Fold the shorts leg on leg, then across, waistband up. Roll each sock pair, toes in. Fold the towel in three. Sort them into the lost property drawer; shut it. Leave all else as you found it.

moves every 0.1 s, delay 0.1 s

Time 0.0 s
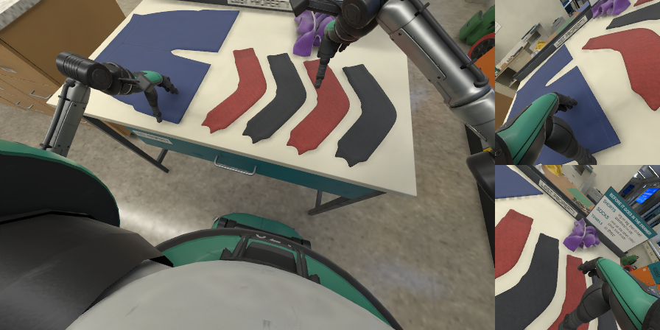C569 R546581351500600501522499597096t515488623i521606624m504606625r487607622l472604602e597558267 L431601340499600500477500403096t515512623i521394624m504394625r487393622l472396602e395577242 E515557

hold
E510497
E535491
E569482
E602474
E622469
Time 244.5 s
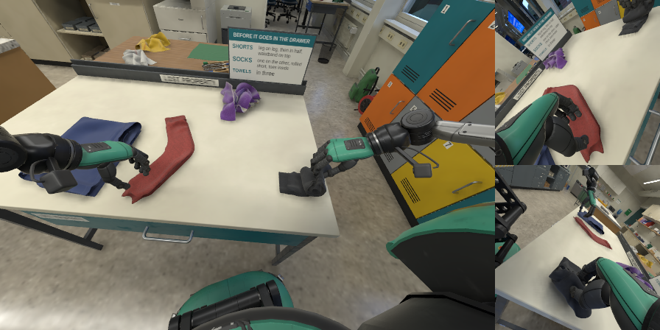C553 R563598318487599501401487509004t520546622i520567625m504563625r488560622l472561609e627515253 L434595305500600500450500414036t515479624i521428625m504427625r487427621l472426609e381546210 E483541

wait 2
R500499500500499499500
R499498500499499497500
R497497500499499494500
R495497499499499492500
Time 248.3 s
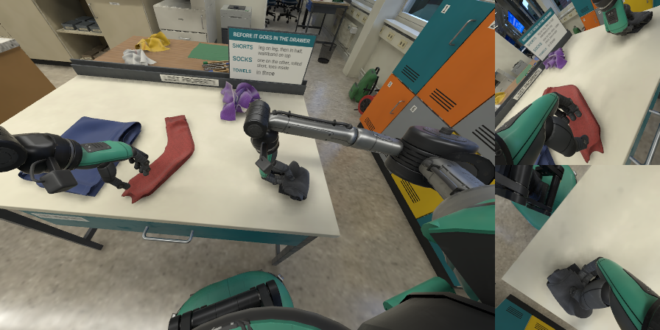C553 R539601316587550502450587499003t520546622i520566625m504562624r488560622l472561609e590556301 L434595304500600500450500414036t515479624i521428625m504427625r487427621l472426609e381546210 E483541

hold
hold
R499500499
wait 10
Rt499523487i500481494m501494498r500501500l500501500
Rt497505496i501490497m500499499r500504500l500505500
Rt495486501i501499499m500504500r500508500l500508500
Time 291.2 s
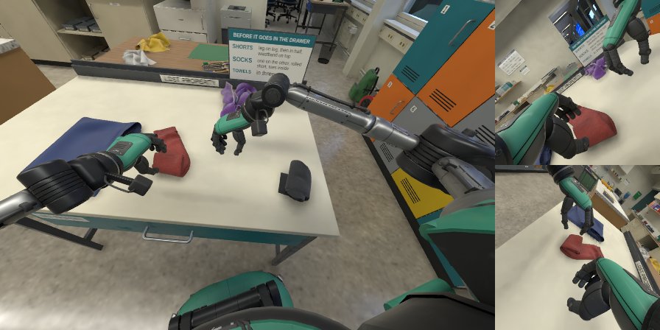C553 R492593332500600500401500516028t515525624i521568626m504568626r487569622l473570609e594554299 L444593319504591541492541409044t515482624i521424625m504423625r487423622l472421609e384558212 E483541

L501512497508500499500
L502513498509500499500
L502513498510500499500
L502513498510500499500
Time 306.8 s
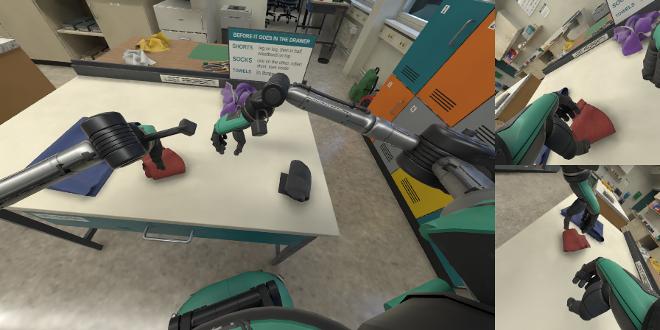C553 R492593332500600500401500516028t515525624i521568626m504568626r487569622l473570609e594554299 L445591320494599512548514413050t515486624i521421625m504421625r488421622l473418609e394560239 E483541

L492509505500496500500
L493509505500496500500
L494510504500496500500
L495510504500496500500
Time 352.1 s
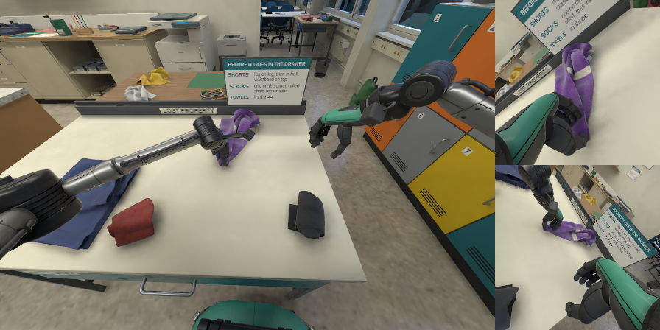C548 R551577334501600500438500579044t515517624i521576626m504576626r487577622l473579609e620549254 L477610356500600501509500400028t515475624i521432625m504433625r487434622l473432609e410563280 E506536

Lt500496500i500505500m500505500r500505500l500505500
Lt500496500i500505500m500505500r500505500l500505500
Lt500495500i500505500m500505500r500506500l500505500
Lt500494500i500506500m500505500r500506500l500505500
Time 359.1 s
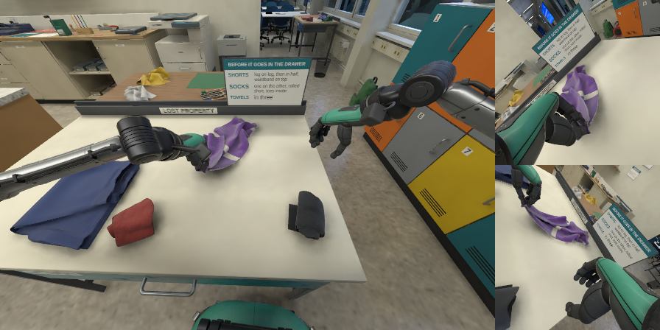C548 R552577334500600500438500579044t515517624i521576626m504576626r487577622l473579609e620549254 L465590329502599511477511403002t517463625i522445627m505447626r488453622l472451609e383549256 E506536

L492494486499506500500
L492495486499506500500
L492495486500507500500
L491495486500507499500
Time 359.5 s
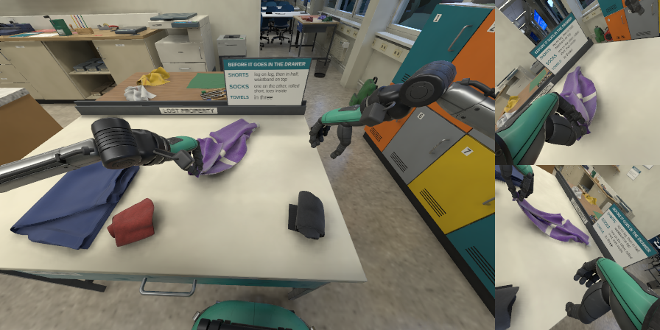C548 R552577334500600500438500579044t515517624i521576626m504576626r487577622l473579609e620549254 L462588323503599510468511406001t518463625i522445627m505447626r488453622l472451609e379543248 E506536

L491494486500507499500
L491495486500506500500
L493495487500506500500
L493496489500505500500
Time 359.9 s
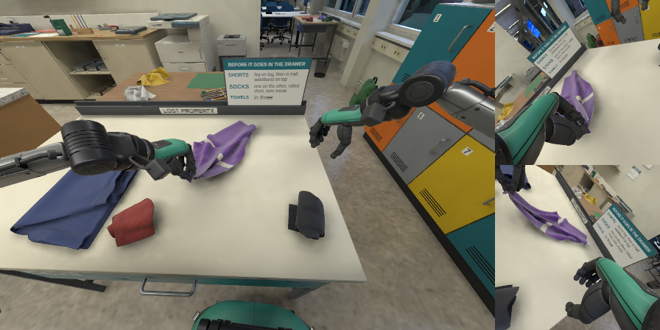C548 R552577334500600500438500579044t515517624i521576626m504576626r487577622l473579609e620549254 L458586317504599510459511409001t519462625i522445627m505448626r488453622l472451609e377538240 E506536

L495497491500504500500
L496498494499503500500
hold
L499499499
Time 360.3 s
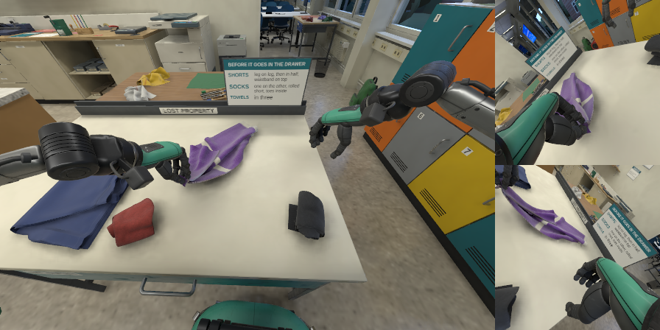C548 R552577334501600500438500579044t515517624i521576626m504576626r487577622l473579609e620549254 L457585314505599509454511412001t519462625i522445627m505448626r488453622l472451609e376535236 E506536

L500500499500500500500
hold
L500500500
hold
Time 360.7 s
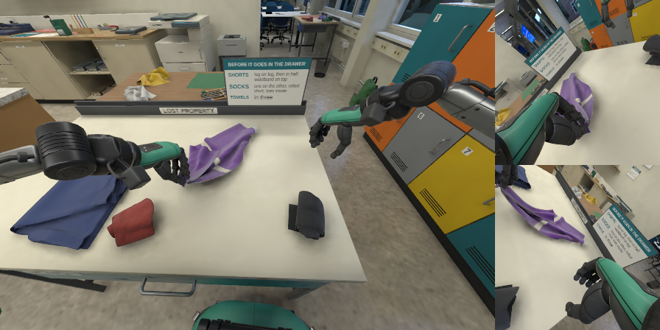C548 R552577334501600500438500579044t515517624i521576626m504576626r487577622l473579609e620549254 L457585314505599509454511412001t519462625i522445627m505448626r488453622l472451609e376535235 E506536

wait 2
L500497500
L500495501
L499491502
L499488503500501501500
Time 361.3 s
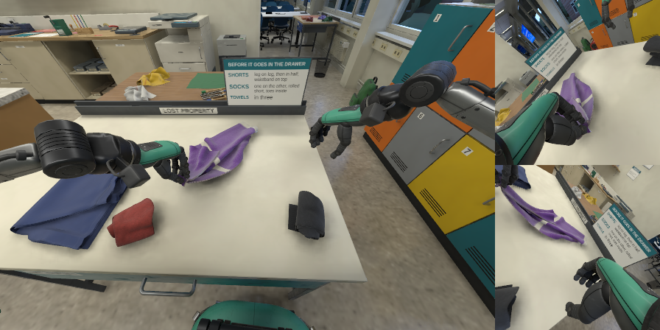C548 R552577334501600500438500579044t515517624i521576626m504576626r487577622l473579609e620549254 L457584314505599509454511412001t519462625i522445627m505448626r488453622l472451609e376535236 E506536

L499485504
L499485505499501500500
L498484505499501500500
L498483505499501501500
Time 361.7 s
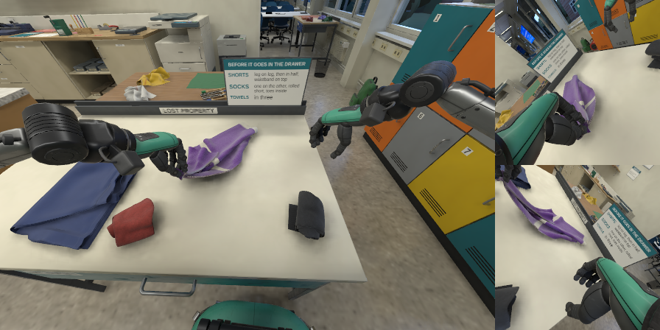C548 R552577334501600500438500579044t515517624i521576626m504576626r487577622l473579609e620549254 L456578316505600508453510412001t519462625i522445627m505448626r488453622l472451609e376535237 E506536

L499483505
L499484505
L499484505499501500500
L499484505
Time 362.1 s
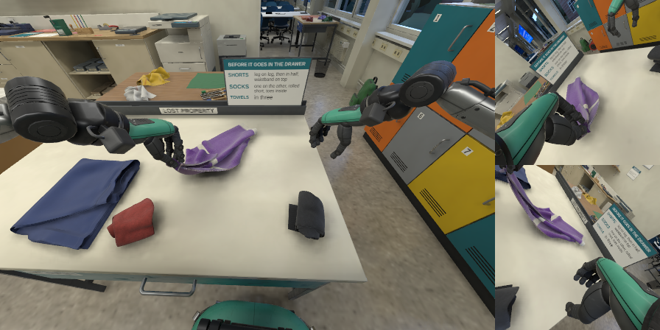C548 R552577334501600500438500579044t515517624i521576626m504576626r487577622l473579609e620549254 L455571318504600508452509412001t519462625i522445627m505448626r488453622l472451609e376536240 E506536

L499484505499501501500
L498483505
L499483505500501501500
L499484506500501500500
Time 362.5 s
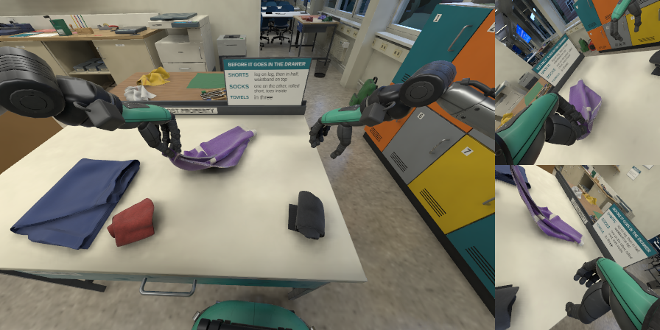C548 R552577334501600500438500579044t515517624i521576626m504576626r487577622l473579609e620549254 L455564320503600506451507413001t519462625i522445627m505448626r488453622l472451609e377536243 E506536

L499484506
L498484505500501500500
L499484505
L499484506500501500500
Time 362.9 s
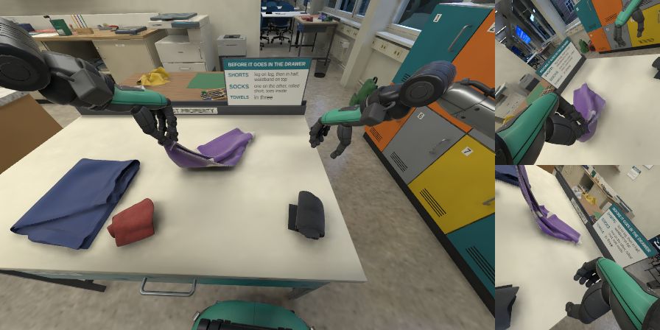C548 R552577334501600500438500579044t515517624i521576626m504576626r487577622l473579609e620549254 L454559322503600506450507414001t519462625i522445627m505448626r488453622l472451609e378537246 E506536

L499484505500501500500
L498484506500501500500
L499484506500501500500
L499484506500501500500e504498510
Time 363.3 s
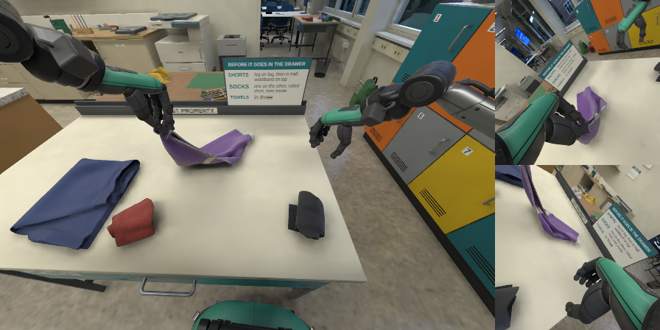C548 R552577334501600500438500579044t515517624i521576626m504576626r487577622l473579609e620549254 L453552325504600506449507414001t519462625i522445627m505448626r488453622l472451609e380538251 E506536

L499484506500501500500e504496509
L498484505500501500500
L499483505500501500500
L499484506
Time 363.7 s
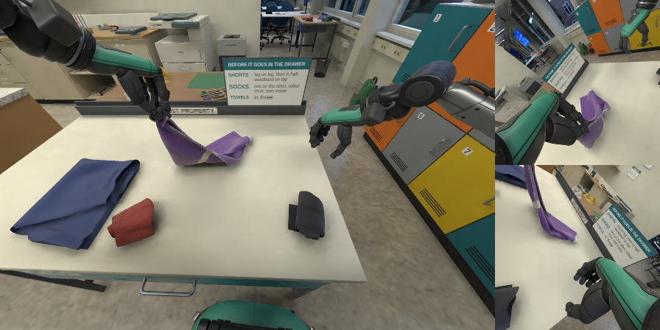C548 R552577334501600500438500579044t515517624i521576626m504576626r487577622l473579609e620549254 L453545327504600506448507415001t519462625i522445627m505448626r488453622l472451609e381537255 E506536

L499485506500501500500
L499488505
L499490503500501500500
L500493502
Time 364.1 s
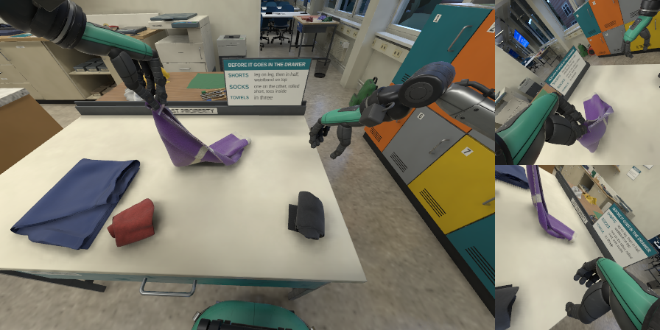C548 R552577334501600500438500579044t515517624i521576626m504576626r487577622l473579609e620549254 L452540330504600506447507416001t519462625i522445627m505448626r488453622l472451609e383536258 E506536

L500496501
hold
hold
hold
R500499500500501501500 L500497500501501500500
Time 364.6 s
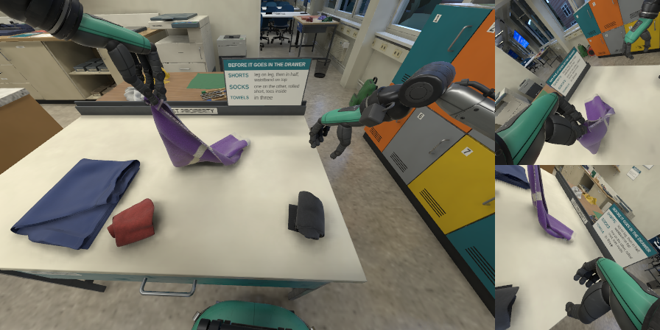C548 R552577334501600500438500579044t515517624i521576626m504576626r487577622l473579609e620549254 L452538330504600506447507416001t519462625i522445627m505448626r488453622l472451609e384536259 E506536

R500497500499501502500 L500494500501502500500
R500496500498502503500 L501490500501503500500
R500494500498503504500 L502487500500504500500
R500493500497504505500 L502484501500504500500
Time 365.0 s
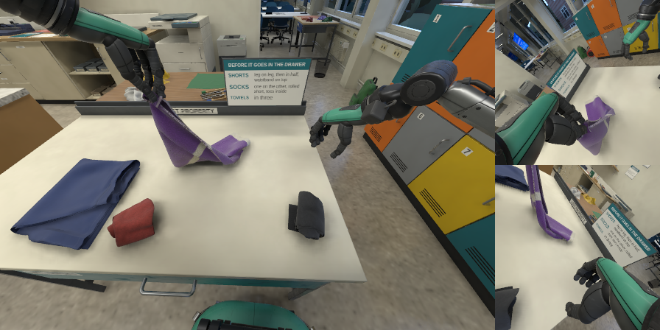C548 R551576335498600499440500580044t515517624i521576626m504576626r487577622l473579609e620549254 L452536330504600507445508417001t519462625i522445627m505448626r488453622l472451609e384536260 E506536

R500493500497504506500 L501482501501505499500
R499493500497504506500 L502481501501506499500
R499492500497504506500 L502481501501506499500
R498491500496504506500 L502481501501505499500
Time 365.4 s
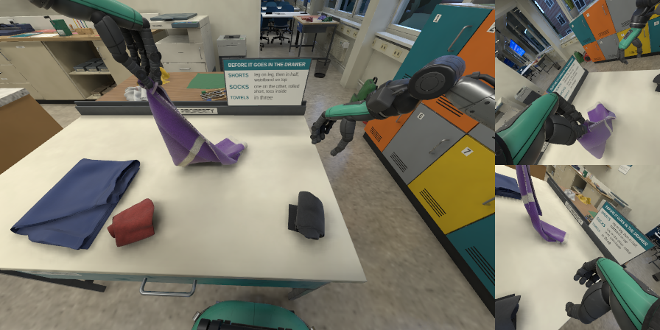C548 R551573334489599494445499583044t515517624i521576626m504576626r487577622l473579609e621549253 L453529331506600507438509422000t520462625i522445627m505448626r488453622l472451609e387534265 E506536

R497492501497504506500 L502482501501505499500
R497492500497504506500 L502482501501505500500
R497492500497504506500 L502481501501506500500
R497492500496504506500 L501481501501506499500
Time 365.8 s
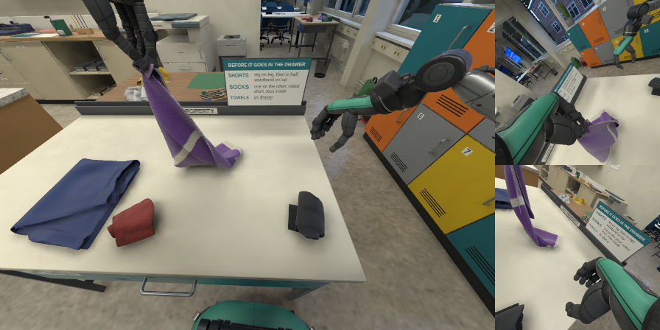C548 R550570334481598491449498586044t515517624i521576626m504576626r487577622l473579609e620549254 L454522331507599508433511426000t520462625i522445627m505449625r488453622l472451609e389533268 E506536

R496492501497504506500 L502481501501505499500
R496491501497504506500 L502482501501505499500
R495491500497504506500 L502481501501505500500
R496491500496504506500 L502481501501506500500
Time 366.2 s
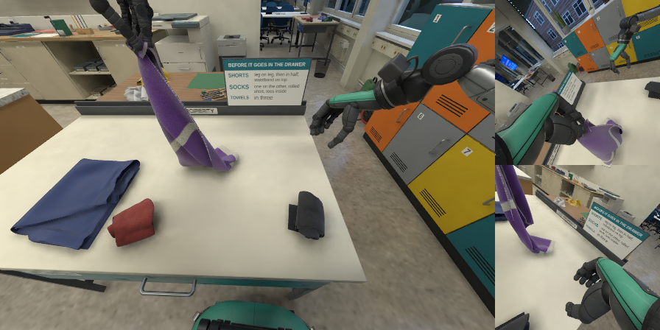C548 R548566335471595487455499589044t515517624i521576626m504576626r487577622l473579609e620549255 L455514332509599509427512433000t521462625i522444627m505449625r488453622l472451609e393530273 E506536

R496491500496504506500 L502481501501506499500
R495491500497504507500 L502482501501505499500e508490507
R495491500498505507500 L502481501501505499500e508488506
R495492500497505508500 L502481501501506499500
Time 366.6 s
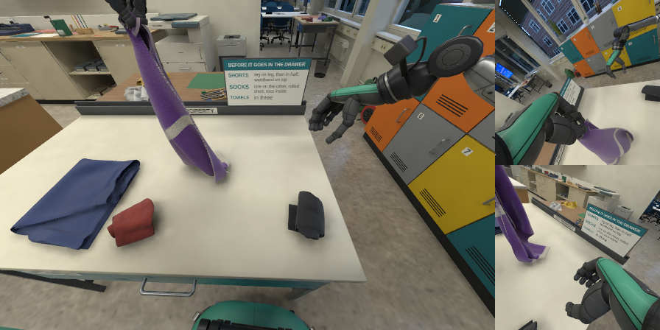C548 R545563334463592484460500592044t515517624i521576626m504576626r487577622l473579609e620549255 L456507332511599509423514438000t521461625i522444627m505449625r488453622l472451609e396527275 E506536

R495490500498506509500 L502480501501507499500i497527488
R494492500498506510500 L501482501501508499500
R493491500498506510500 L502482501500508498500
R492491500498505510500 L502482501501507498500i498528487m500510495
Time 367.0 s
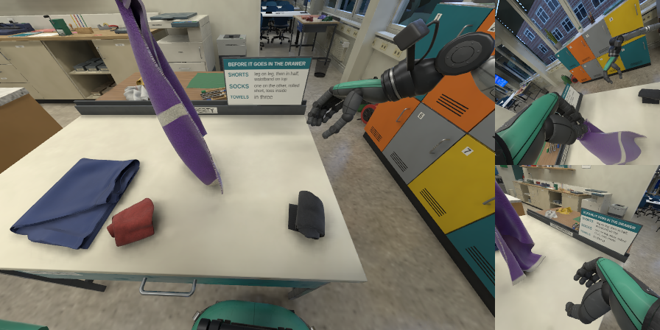C548 R542558334449585485468498595044t515517624i521576626m504576626r487577622l473579609e620550254 L456498333513599509416516447000t521461625i521444627m505450625r488453622l472451609e402521279 E506536

R492491501498505510500 L502482501501507499500
R491491501498506511500 L502481501501507499500
R490491500498506511500 L502481501500507499500t500460478
R489491500498506510500 L502481501501507498500
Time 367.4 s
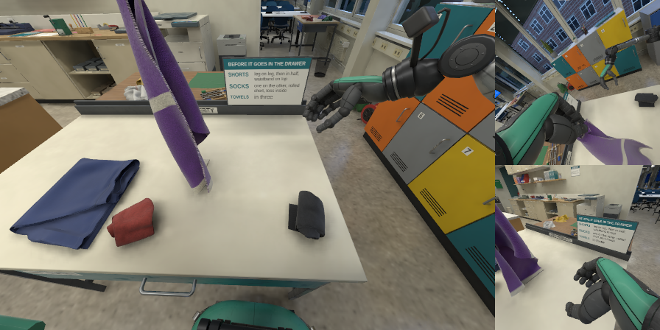C548 R538555335436576486476498597044t515517624i521576626m504576626r487577622l473579609e621551252 L457490334516598508412518456000t521461625i521444627m503453624r488453622l472451609e407516282 E506536

R489490501499506510500 L502481501501507498500
R488490501499506510500e501499498 L502481501501507499500m502507496
R488491501498506510500 L502482501501507499500i497529487
R487490501498505510500 L502481501501507499500
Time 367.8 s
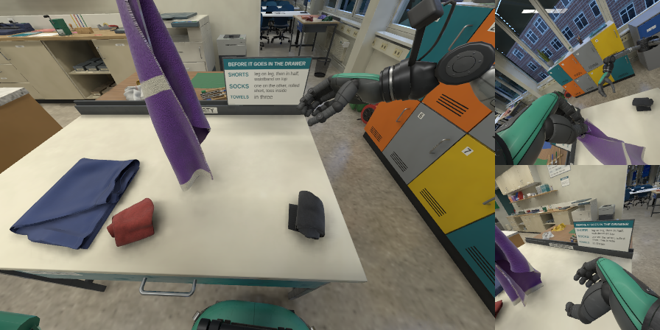C548 R534551335426567490484497599044t515517624i521576626m504576626r487577622l473579609e621551252 L458484334519598507409521465000t522460625i521444627m503454623r488453622l472451609e411511283 E506536

R486491501498505510500 L501482501501507499500
R487491501498505509500 L502483501501507499500
R489493500498505508500 L502485501501506499500
R492494500499504506500 L501489500501504499500
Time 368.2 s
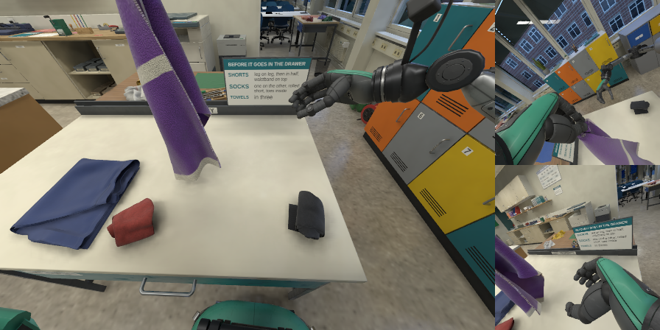C548 R527546336416555494492499600044t515517624i521576626m504576626r487577622l473579609e620552252 L459476335522597506406523476000t522458624i522444627m503455623r488453622l472451609e420502283 E506536

R494496500500502505500 L501492500500502499500
R496497500500501502500 L500496500500501500500
hold
hold
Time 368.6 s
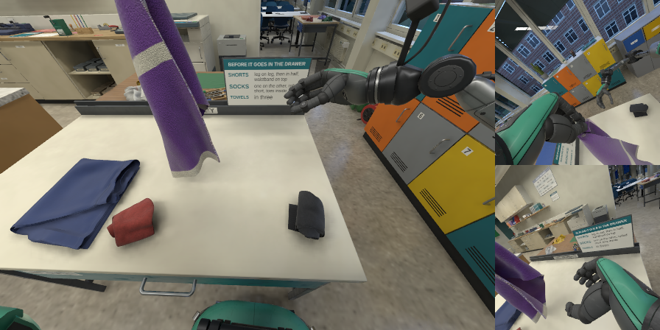C548 R525545336414550496495500600044t515517624i521576626m504576626r487577622l473579609e620553253 L460473335523597505405524479000t522458624i522443627m503455623r488453622l472451609e422499283 E506536

hold
hold
hold
hold
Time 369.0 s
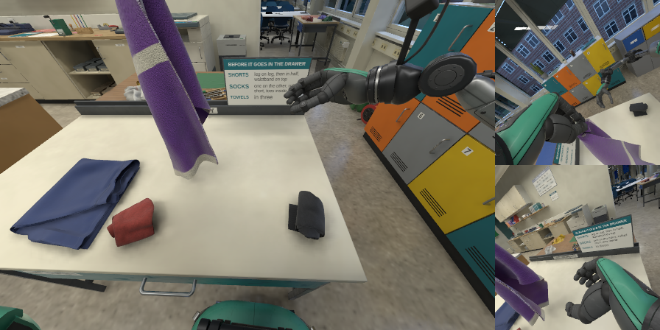C548 R525545336414550496495500600044t515517624i521576626m504576626r487577622l473579609e620553253 L460473335523597506405524479000t522458624i522443627m503455623r488453622l472451609e422499283 E506536

hold
hold
hold
hold
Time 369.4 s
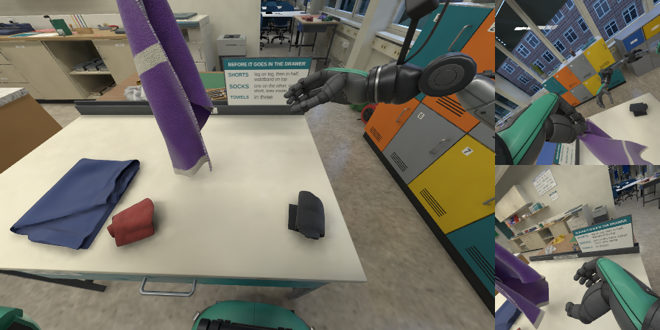C548 R525545336414550496495500600044t515517624i521576626m504576626r487577622l473579609e620553253 L459473335523597506405524479000t522458624i522443627m503455623r488453622l472451609e422499283 E506536

hold
hold
hold
hold
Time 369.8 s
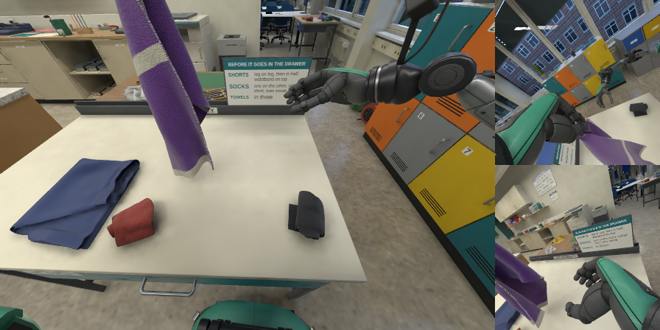C548 R525545336414550496495500600044t515517624i521576626m504576626r487577622l473579609e620553253 L459473335523597506405524479000t522458624i522443627m503455623r488453622l472451609e422499283 E506536

hold
hold
hold
hold
